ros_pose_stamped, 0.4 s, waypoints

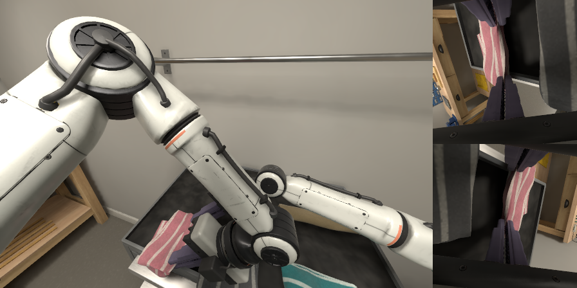R 412 153 992, -8 71 -70, 6 70 71, 4. L 301 159 1000, -1 71 -70, -6 -70 -71, 3. Base. Head 15 28. Camera 158 24 1400, 85 23 -47, 26 -97 0
right_pose: {position: {x: 0.4120, y: 0.1529, z: 0.9922}, orientation: {x: -0.011, y: -0.922, z: -0.385, w: 0.048}}
right_gripper: {position: 0.0041}
left_pose: {position: {x: 0.3005, y: 0.1587, z: 0.9998}, orientation: {x: -0.922, y: 0.023, z: 0.017, w: 0.387}}
left_gripper: {position: 0.0034}
base: {forward: 0.0000, left: 0.0000, turn_left: 0.000}
head: {pan: 0.263, tilt: 0.488}

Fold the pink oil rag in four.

right_pose: {position: {x: 0.4113, y: 0.1545, z: 0.9947}, orientation: {x: -0.011, y: -0.922, z: -0.384, w: 0.048}}
right_gripper: {position: 0.0281}
left_pose: {position: {x: 0.3009, y: 0.1610, z: 1.0027}, orientation: {x: -0.924, y: 0.023, z: 0.016, w: 0.382}}
left_gripper: {position: 0.0284}
